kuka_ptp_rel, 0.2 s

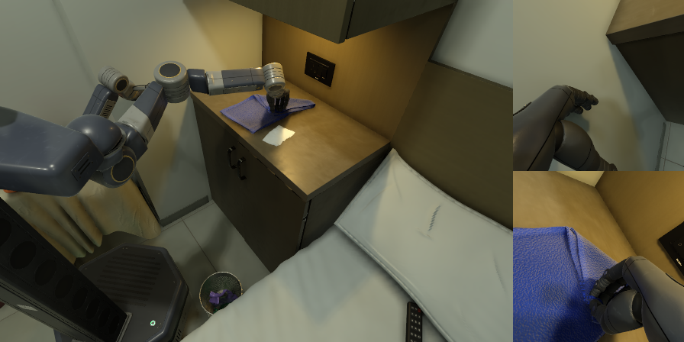R joints 18 101 100 52 -67 -72 -70, 590 -563 826, 7 0 -100, 99 -8 7, 0, tips 16 45 120, 22 60 125, 5 57 123, -12 57 121, -27 59 109. L joints -38 53 -1 82 -22 -103 28, 530 -74 799, 0 0 -100, -100 0 0, 96, tips 15 12 123, 21 -106 124, 4 -106 125, -13 -107 122, -28 -104 102. Torso joints 357. Camera -321 -631 1417, 69 10 -72, 14 -99 0

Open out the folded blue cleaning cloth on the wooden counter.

R: PTP_REL {A1 0.74, A2 0.58, A3 -0.87, A4 -2.28, A5 -0.54, A6 -0.49, A7 2.10}
R: SET_thumb({thumb_x 0.4, thumb_y 0.4, thumb_z -1.0})
R: SET_index({index_x -0.7, index_y -0.9, index_z 0.2})
R: SET_middle({middle_x -0.1, middle_y -1.9, middle_z -0.5})
R: SET_little({little_x -0.1, little_y -1.5, little_z 0.0})
